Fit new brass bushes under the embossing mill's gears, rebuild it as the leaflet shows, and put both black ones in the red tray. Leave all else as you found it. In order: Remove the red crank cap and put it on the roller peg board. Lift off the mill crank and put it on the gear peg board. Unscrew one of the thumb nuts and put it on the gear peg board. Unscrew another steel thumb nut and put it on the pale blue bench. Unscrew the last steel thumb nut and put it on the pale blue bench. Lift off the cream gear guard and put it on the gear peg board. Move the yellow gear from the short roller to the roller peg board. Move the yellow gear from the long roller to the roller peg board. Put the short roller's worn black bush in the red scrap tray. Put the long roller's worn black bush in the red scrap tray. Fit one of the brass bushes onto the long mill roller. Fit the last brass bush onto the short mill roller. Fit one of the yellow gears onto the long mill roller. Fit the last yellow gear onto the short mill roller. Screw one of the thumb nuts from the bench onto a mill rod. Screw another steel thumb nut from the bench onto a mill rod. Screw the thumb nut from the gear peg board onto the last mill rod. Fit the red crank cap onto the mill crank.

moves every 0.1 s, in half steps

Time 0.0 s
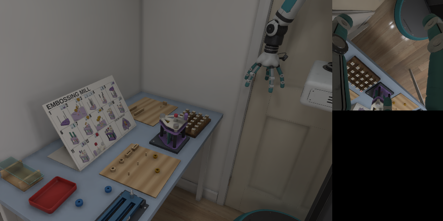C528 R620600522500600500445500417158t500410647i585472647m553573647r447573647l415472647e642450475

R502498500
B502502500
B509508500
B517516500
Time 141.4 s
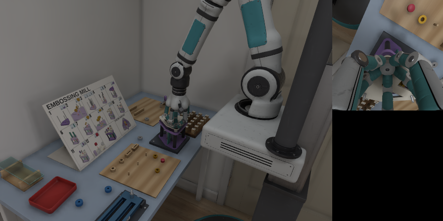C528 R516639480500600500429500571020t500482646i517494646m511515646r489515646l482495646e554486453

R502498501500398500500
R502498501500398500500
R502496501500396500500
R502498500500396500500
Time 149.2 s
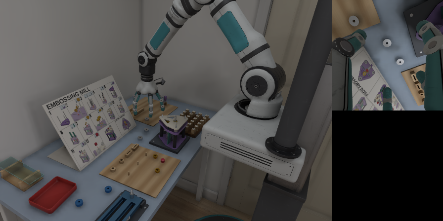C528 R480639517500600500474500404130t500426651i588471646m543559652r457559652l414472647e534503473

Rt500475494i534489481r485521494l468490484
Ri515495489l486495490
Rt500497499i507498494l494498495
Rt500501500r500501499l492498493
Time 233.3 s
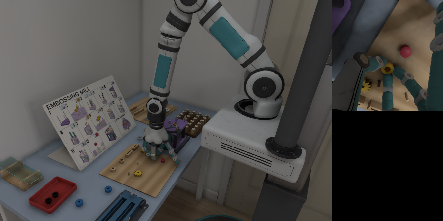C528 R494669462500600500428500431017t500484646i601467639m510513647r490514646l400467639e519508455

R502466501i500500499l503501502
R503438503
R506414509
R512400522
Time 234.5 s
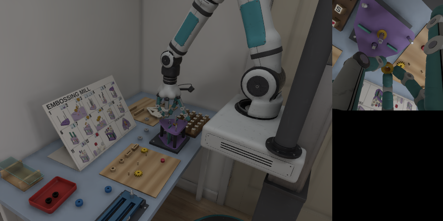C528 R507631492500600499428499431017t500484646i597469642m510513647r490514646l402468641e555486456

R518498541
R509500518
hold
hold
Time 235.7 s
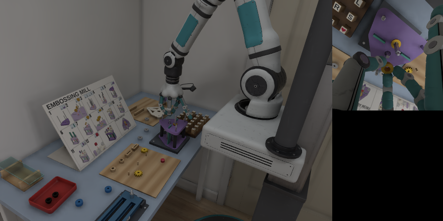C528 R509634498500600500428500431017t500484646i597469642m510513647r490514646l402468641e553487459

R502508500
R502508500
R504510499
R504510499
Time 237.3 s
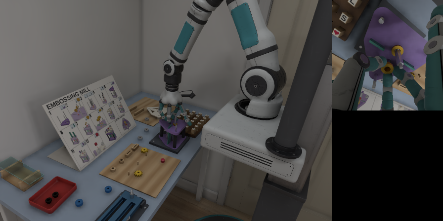C528 R509642497500600500428500431017t500484646i597469642m510513647r490514646l402468641e548491464

R502506501
R502508500
R502508500
R502506500
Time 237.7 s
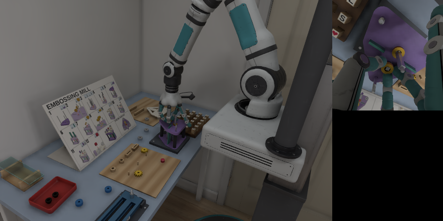C528 R509644498500600500428500431017t500484646i597469642m510513647r490514646l402468641e546492465

R504506501
R504504499
hold
R502500500
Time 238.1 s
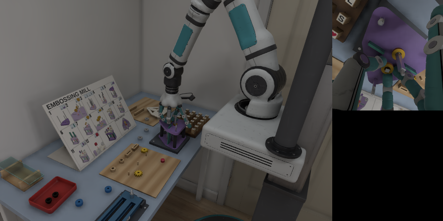C528 R509645497500600500428500431017t500484646i597469642m510513647r490514646l402468641e546493466

hold
hold
Rt500504498i504499497m498497498r502498499l501500500
Rt500501499i501499499m499499499r501499499
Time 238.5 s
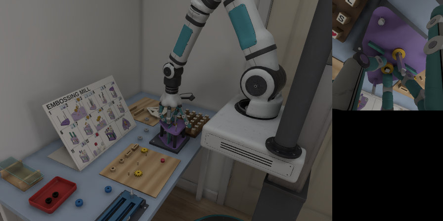C528 R509645498500600500428500431017t500484646i597469642m510513647r490514646l403468641e546493466

Rt500499500i501500500m500501500r500501500l499500500
hold
Rt500499500m501501500r499501500
Rt500499500m501501500r499501500
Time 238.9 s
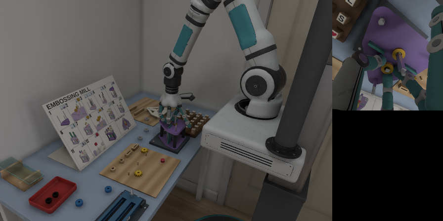C528 R509645498500600500428500431020t500482647i597469642m510514647r489515646l401468641e546493466

Rt500497500i502499499m503503500r498503500l498499498
Rt500497500m503503500l497499498
Rm502502500r499502500l496499497
Rt500499500l497499498
R502496500l497499498
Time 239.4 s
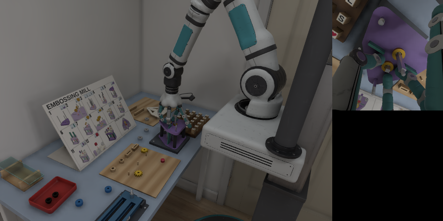C528 R509645498500600500428500431026t500479646i598468642m513517646r488517646l400468640e546493466

R502484500
R502466500500502500500i507498495l496499497
R501444498500514500500i509497493l496499497
R497428488500530500500t500498500i512496490m501502500r499501500l496499497
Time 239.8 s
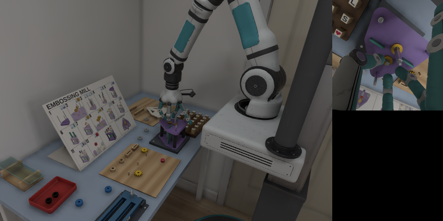C528 R509640497500600500426500432026t500479646i600468640m513517646r488517646l398467638e550489462

R485436465500542500500t500494500i508497493m503505500r496504500l491497492
R472454439500552500500t500492500i507497494m504507500r495506500
R462476421500562500500i505498496l493497494
R460490413498570500500l494498494
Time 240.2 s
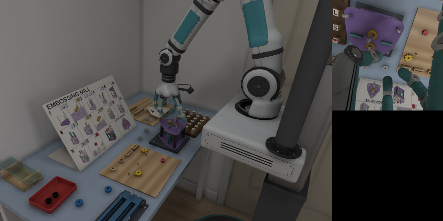C528 R503628485500600501405501468039t500472646i608464633m516523646r484522646l391465633e556485451

R460498413498572500500i504499496l496499496
R461502417498572500500
R461506417498574500500
R461512419499576502500
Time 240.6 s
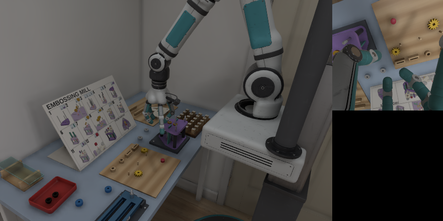C528 R494628467501600500403501522042t500471646i612464630m517524646r483523646l387464629e552485446

R462518421499574502500i501500499
R464524420498574500500
R464534420498578500500
R462546421499578502500
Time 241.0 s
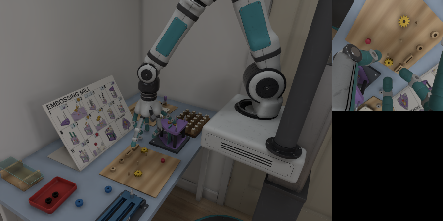C528 R485634449501600501431500572042t500471646i612464629m517524646r483523646l387464629e543488441

R466560430499572502500
R473570443499566502500
R482578461499558502500
R490580476499550502500
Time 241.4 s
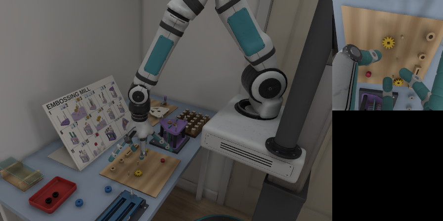C528 R479648436500600501474500597042t500471646i613464629m517524646r483523646l387464629e528497436

R495564489499536502500
R501542496498520500500
R502518500498508500500
R502504501500502502500
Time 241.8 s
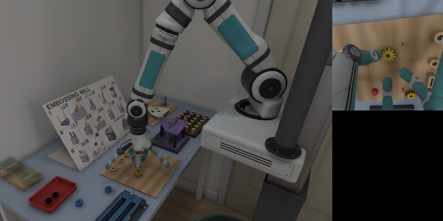C528 R478659434500600500492500600042t500471646i613464629m517524646r483523646l387464629e520503435

hold
hold
R502510500
R502524500
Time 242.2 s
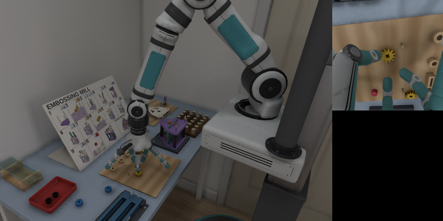C528 R478660434500600500492500600042t500471646i613464629m517524646r483523646l387464629e520504435

R504538501
R502544501t500501500m499499500r501499500
R502536501t500505500m498496500r503496500
R502524500
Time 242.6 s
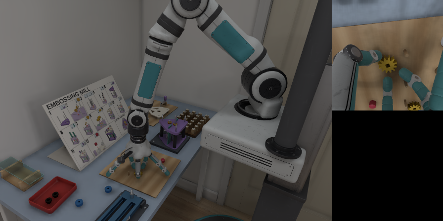C528 R478668434500600500492500600039t500472646i613464629m516523647r484522646l387464629e514510435

Rt500505500m497496500r503496500
Rt500505500m497496500r503496500
R502498501t500505500m497496500r503496500
Rt500499500m499498500r500499500
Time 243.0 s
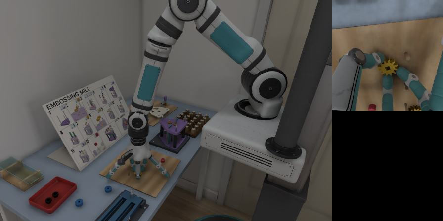C528 R478670434500600500492500600030t500477647i613464629m514519647r486519647l387464629e513511435

Rt500504498i499500501m498497498r502497498l501500501
Rt500509495i496501504m496494496r504494496l505501504
Rt500512494i494502505m495493495r506492495l506502505
Ri494502505l506502505
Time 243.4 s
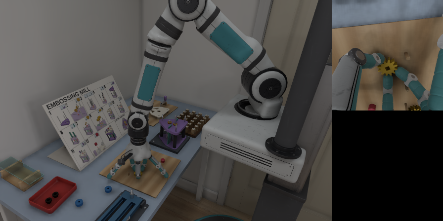C528 R478670434500600500492500600027t500478646i608465633m512518646r488518646l392465633e513511435

R502496500i494502505l506502505
R502486500i494502505m496493497r504492496l506502505
R504470501i494502504l506502504
R505446505500502500500i494502504l506502504
